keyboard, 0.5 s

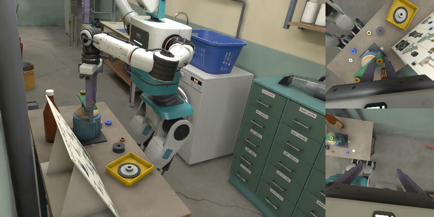R -390 227 1462, 0 100 0, -48 0 88, 128. L -234 471 983, 0 100 0, -8 0 -100, 33. Base. Camera 1432, 5 43 90, 99 -11 0

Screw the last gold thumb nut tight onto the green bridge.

L> r1 q59
